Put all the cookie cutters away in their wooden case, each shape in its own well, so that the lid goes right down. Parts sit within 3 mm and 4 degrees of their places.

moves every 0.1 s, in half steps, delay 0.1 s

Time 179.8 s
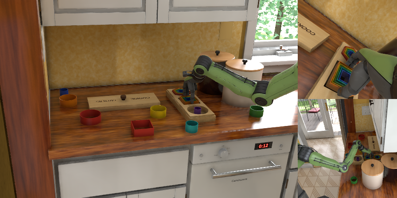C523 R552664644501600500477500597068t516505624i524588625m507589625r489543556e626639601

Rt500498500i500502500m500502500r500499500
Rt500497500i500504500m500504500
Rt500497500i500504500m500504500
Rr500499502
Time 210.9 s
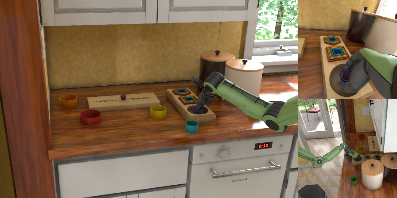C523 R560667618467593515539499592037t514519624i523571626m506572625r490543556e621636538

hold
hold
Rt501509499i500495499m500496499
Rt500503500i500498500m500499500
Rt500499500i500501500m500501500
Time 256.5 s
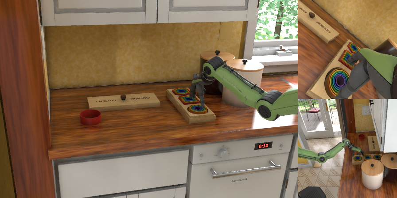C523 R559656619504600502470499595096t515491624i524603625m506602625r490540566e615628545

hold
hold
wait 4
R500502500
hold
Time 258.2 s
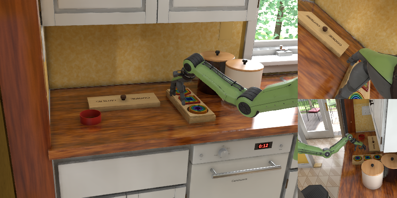C523 R530655619503600502461499592096t515491624i524603625m506602625r490540566e593627550

B566503557
B564503556
R500500498 B559503553
B551502544
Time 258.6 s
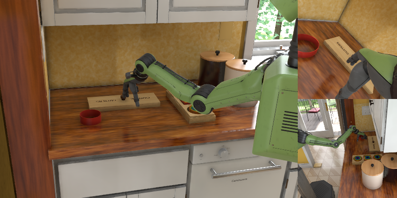C523 R478655611503600502447500585096t515491624i524603625m506602625r490540566e551627553

B541502534
R506496499 B527501523
B513501511
R508496501
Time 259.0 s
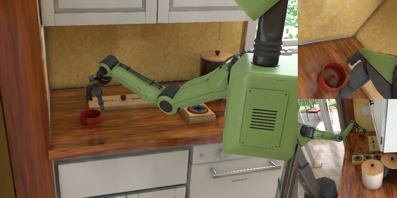C523 R444655601503600503438500578096t515491624i524603625m506602625r490540566e524627551

R508494501
hold
hold
hold
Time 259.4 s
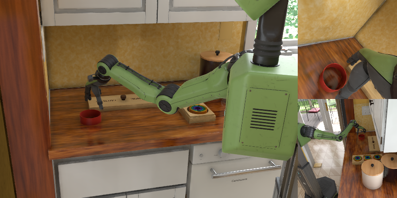C523 R445654601503600503438499578096t515491624i524603625m506602625r490540566e523627551

hold
hold
R490514499496504504500t500498499i500502499m500503500 B500500500
R478530500495506507500t500497499i500503499m500504500
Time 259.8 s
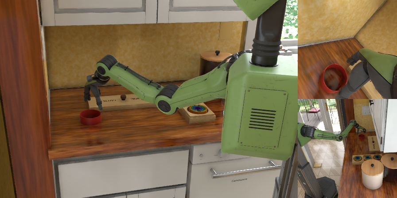C523 R444655601503600503438499578096t515491624i524603625m506602625r490540566e523627551

R476542500494502505500t500497499
R484540500
R494536499
R500530500500498500500
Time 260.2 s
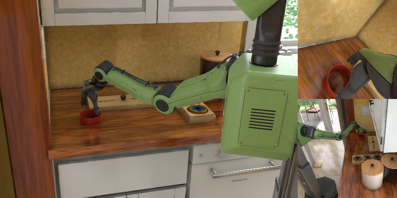C523 R440662601500600500439500579096t515488623i524605625m506606625r490540566e521626550

R500522500
R500516500
hold
hold
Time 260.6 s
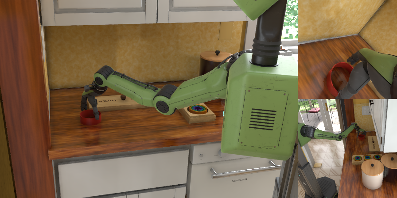C523 R440667601500600500439501579096t515488623i524605624m506606625r490540566e521627549

hold
hold
Rt500509501i500496501m500496500
Rt500510501i500495501m500495500
Ri500494501m500495500
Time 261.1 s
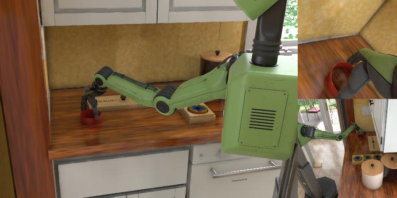C523 R440667601500600500439501579095t515493624i524603625m506604625r490540566e521627549

Rt499506500i500495500m500495500
Rt500501500i500501500m500495500
Rt500504500i500499500m500499500
Rt500508501i499495501m500497500r500500499
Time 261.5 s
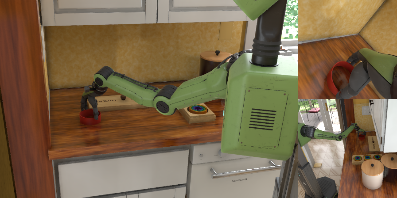C523 R440667601500600500439501579089t515497624i524602625m506600625r490540566e521627549

Rt500513502i499493502m500495501r500500497
R500498500t500514502i499492502m500493501
R500486500t500514501r500500497
R500472498i500492501r500500497
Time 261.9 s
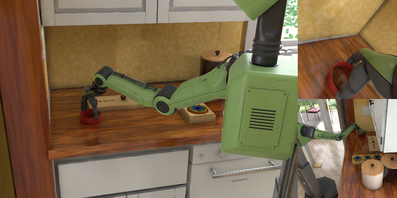C523 R440667601500600500439501579087t515498625i524600626m506600625r490541563e521627549

R498456498i500493501
R502448498500502500500r500500497
R509450489
R514464480500502500500r500501497
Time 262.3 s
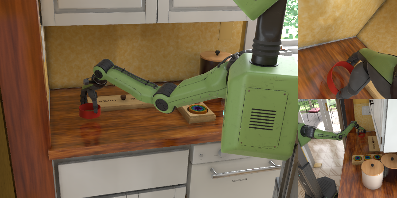C523 R440658600500600500439500579087t515498624i524600625m506600625r490541560e521626550

R512482483500502500500
R505492493
Rr500501498
hold
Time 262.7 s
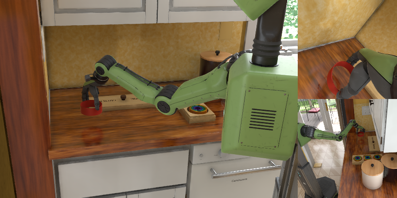C523 R442654598500600500440500580087t515498624i524600625m506600625r490542557e522628550

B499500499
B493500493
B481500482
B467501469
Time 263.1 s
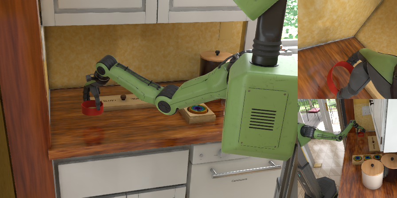C523 R445655599500600500441500581087t515498624i524600625m506600625r490542556e523627550

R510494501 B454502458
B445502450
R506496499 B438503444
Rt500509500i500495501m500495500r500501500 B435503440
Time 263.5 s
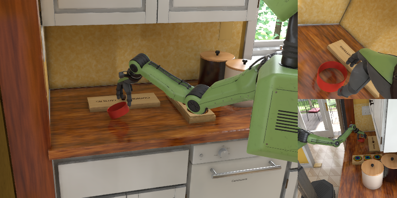C523 R483655611500600500452500588071t515509625i524595626m506595626r490542556e551627553

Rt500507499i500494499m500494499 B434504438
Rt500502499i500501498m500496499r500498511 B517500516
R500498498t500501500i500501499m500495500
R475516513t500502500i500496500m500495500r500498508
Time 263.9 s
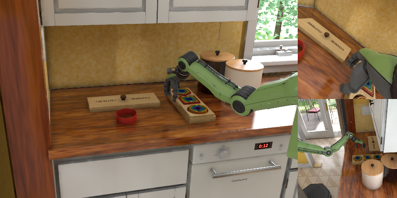C523 R531649619497600501466498594060t515515624i524591625m506589625r490541562e589628551

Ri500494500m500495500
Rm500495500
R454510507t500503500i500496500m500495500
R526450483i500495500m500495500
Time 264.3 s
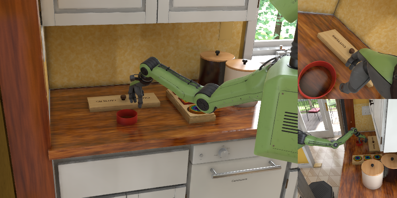C523 R486662617504600498454504589052t515518624i523586625m506583625r490540566e562626553

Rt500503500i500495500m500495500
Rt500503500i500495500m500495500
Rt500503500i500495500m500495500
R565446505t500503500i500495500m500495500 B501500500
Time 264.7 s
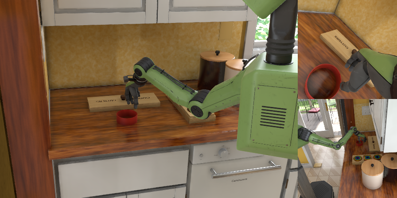C523 R489660612506600498458504590042t515521625i523579625m506576625r490540566e568632552

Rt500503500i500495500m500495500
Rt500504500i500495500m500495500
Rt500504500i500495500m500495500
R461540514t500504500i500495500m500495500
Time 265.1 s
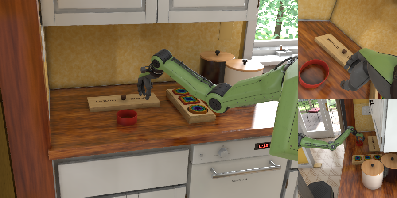C523 R497651613498600501455498589031t515525625i523573625m506570625r490540566e564627553

Rt500504500i500495500m500495500
R529482491t500504500i500495500m500495500
Rt500504500i500495500m500495500
Rt500504500i500495500m500495500
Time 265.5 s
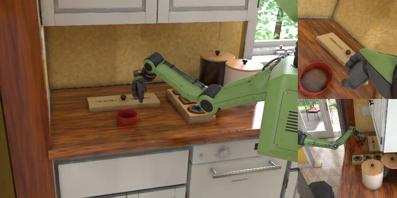C523 R494653614500600500455500589020t515530625i523566625m506563625r490540566e563627553

R486512503t500505500i500495500m500495500
Rt500505500i500495500m500495500
Rt499505500i500495500m500495500
Rt499505500i500494500m500495500
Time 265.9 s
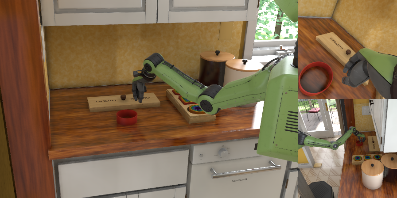C523 R493655614500600500455500589008t516536625i523560626m506557625r490540566e564627553

Rt500505500i500494500m500495500
R494502499t500496500i500503500m500506500
R481506492500494500500t500486500i500513500m500516500
R466508479500486500500t500478500i500522500m500519500
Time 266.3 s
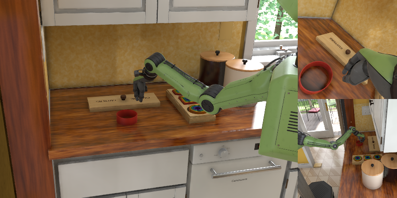C523 R493654614500600500455500589005t515537625i524558626m506557625r490540566e564627553

R442514464500476498500t500474500i500525500m500525500
R425516455498470498500t500473500i500526500m500527500
R429516459498474498500t500473499i500525499m500528499
R447512469500482498500t500479498i500520498m500522499
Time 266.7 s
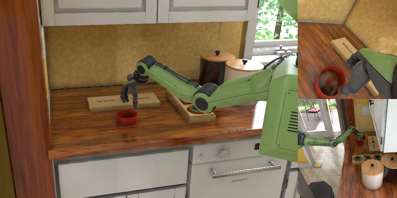C523 R481657607501600499440502580070t515505625i524590626m506589626r490540566e557625549

R472506485500490500500t500488498
Rm500505500
R500500498
R500502498500500500500
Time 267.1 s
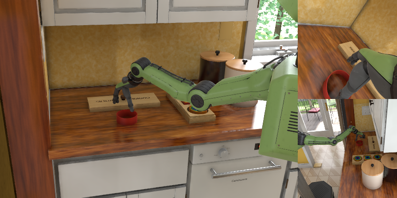C523 R476658604502600499435502576096t515488623i524606624m506606625r490540566e553621547

hold
hold
R498498500
hold
hold
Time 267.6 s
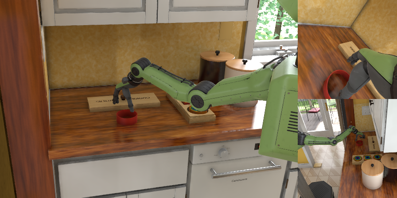C523 R476659604502600499435502576096t515488623i524606624m506606625r490540566e553621547

hold
hold
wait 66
R510510495502502502500
R519520492502506504500
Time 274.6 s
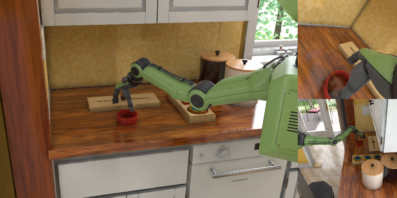C523 R476658604502600499435502576096t515488623i524606624m506606625r490540566e552621547

R521530494
R514528497
R506526497
R502522498
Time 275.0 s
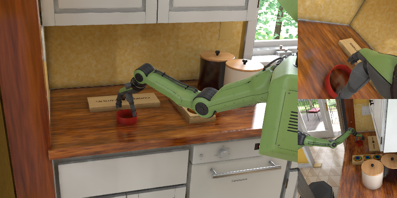C523 R480664603500600500437500578096t515488623i524606624m506606625r490540566e557628546

R500516500
R500510500
hold
hold
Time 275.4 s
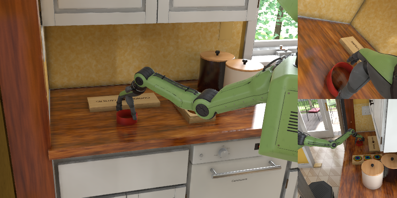C523 R480667603500600500437500578096t515488623i524606624m506606625r490540566e557629546

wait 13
Rt500509501i500491501m500495500
hold
Rt500507501i500493501m500495500
Rt500500501i500499500m500495500
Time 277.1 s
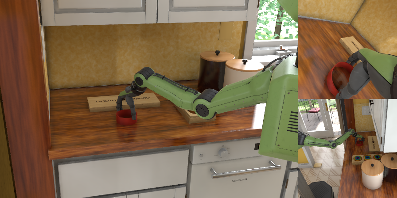C523 R480667603500600500437500578090t515495624i524599625m506602625r490540566e557629545

Rm500495500
Rm500495500
Ri500498500m500499500
Rt500506501i500496501m500498500r500500499
Rt500511502i500494501m500496500r500500497
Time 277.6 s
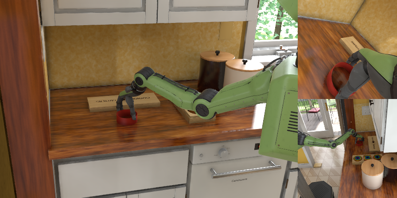C523 R480667603500600500437500578090t515493625i524597625m506598625r490540566e557629546

Rt500512502m500495500
R500494500t500512502i499493501m500494500r500500497
R500484500r500500497
R500470500r500500497
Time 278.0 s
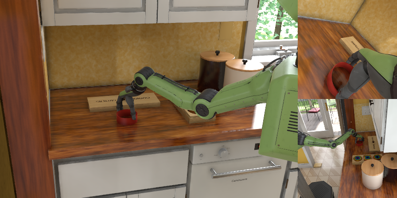C523 R480667603500600500437500578087t515495625i524597625m506597625r490540563e557629546

R500458500500502500500r500500497
R510454501500506500500
R530458501500510500500r500501497
R561470504500518500500
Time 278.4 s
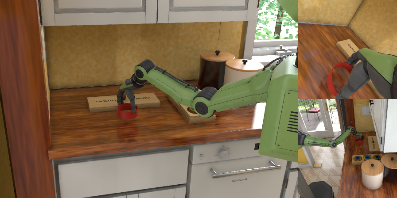C523 R481658603500600500439500580087t515495625i524596625m506597625r490540559e557627546

R587480505500526500500
R601490506500532500500r500501499
R603496506500536500500
R599498506498538500500
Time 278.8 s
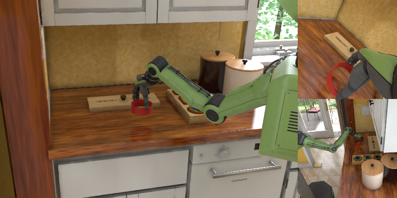C523 R498655604500600500456499590087t515495625i524596625m506597625r490542557e568635549

R593500505498538498500r499501499
R587500505500536498500
R581500506500536498500
R569500505500532498500
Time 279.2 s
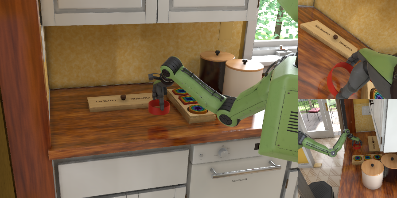C523 R517654604500600500480500598087t515495625i524596625m506597625r489543556e581640553

R553500503500526498500
R532500501500516500500
R514500501500508500500
hold
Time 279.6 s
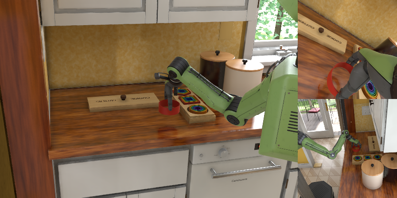C523 R526654605499600500496500600087t515495625i524596625m506597625r489543556e589640556

R500500500
hold
B500500495
B500500481
R502500500 B500500462
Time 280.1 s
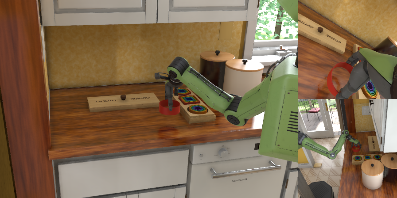C523 R527655605500600500497500600087t515495625i524596625m506597625r489543556e589640556

R504500502 B500500446
B500500441
R502498502500500500500 B500500446
B500500461
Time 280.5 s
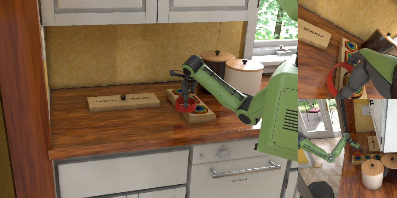C523 R548655615500600500510500599087t515495625i524596625m506597625r489543556e604640558

R498498498 B500500481
R496500496
hold
hold
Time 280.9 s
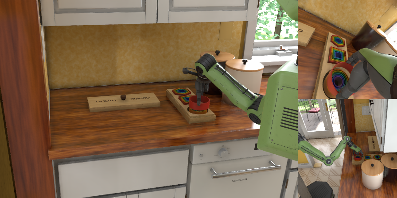C523 R560654619500600500517500598087t515495625i524596625m506597625r489543556e611640558

hold
hold
hold
hold
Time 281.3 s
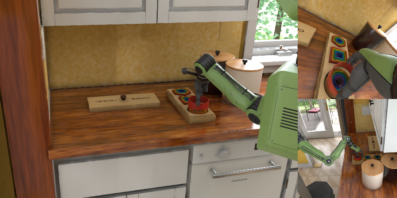C523 R560654619500600500517500599087t515495625i524596625m506597625r489543556e611640558

R498504498498502500500
R498510496498504502500
R498518496498502502500
R498524498
R500526500500498500500
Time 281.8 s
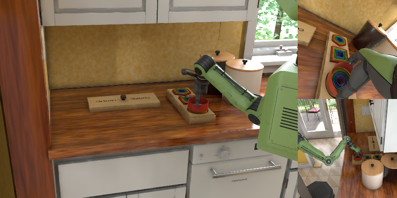C523 R559656618499600499519501598087t515495625i524596625m506597625r489543556e611641557

R500524500500498500500
R500522498500498500500
R500520498500498500500
R500516500500498500500
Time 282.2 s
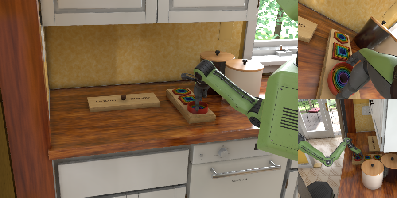C523 R559662618499600499517501598087t515495625i524596625m506597625r489543556e612642556

R500510500
R498506500
hold
R500500500
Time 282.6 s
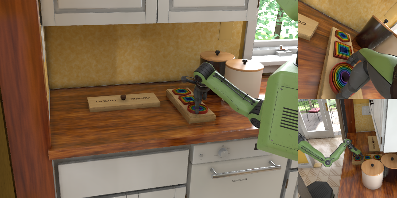C523 R559664618499600499516501599087t515495625i524596625m506597625r489543556e613643555

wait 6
Rt500506501i500497500m500497500
Rt500501500i500499500m500499500
Rt500499500i500502500m500502500
Rt500498500i500503500m500503500
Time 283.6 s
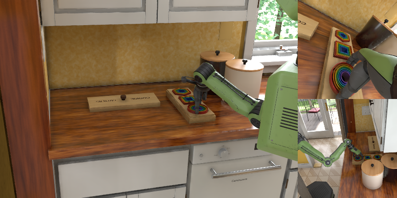C523 R559664618499600499516501599088t514494624i524597625m506597625r489543556e613643555

Rt500498499i500503500m500504500
Ri500503500m500505500r500499502
Rt500499500i500503500m500503500r500499505
Rr501499505
